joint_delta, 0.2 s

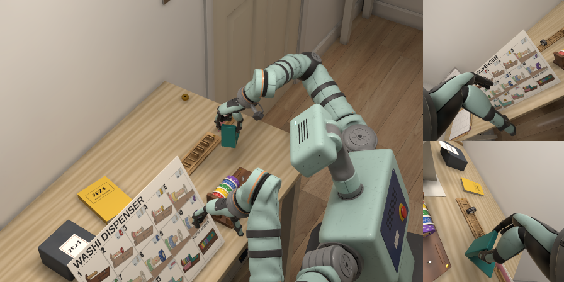R joints 116 75 -49 120 125 -120 105, 532 -161 179, 0 -1 -100, 99 11 0, 26, tips 13 12 104, 13 63 105, 5 38 53. L joints 166 102 -77 114 165 -141 104, 404 299 317, 0 0 -100, -100 0 0, 81, tips 13 10 103, 18 -89 104, 3 -90 105. Torso joints 60. Base. Camera 92 1209 1533, 24 -67 -70, -95 -32 -1

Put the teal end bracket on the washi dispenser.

R653438356530570432774485t501517497i502484497m500500500 L500501500500500501499500 B500500500
